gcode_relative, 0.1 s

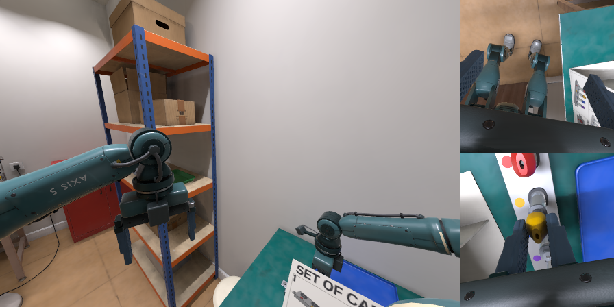R 317 -487 112, 0 0 -100, 37 -93 0, 21. L 415 -43 372, 0 0 -100, 0 -100 0, 110. Base. Camera 112 -44 633, 86 -45 -24, -47 -88 0

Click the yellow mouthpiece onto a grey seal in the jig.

T1 G91 G1 X0.1 Y0.0 Z-2.2 A0.0 B0.0 C0.0 S0.2
